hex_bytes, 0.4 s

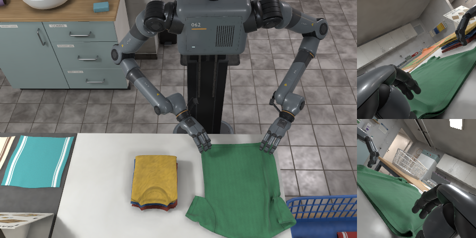R 71 1251 809, 33 86 -39, 41 -50 -76, 48, tips 17 14 123, 26 78 125, 6 79 125, -15 79 121. L 339 1253 799, -33 87 -37, 44 49 75, 48, tips 17 -14 123, 26 -79 124, 6 -79 124, -15 -78 121. Base. Camera 1284, -2 80 60, 100 3 0

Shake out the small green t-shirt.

8437A97C280080080083C8038157FE80080080080080080080080080083B8577C980080080074B7F680680C800800800800800800800800800800800800
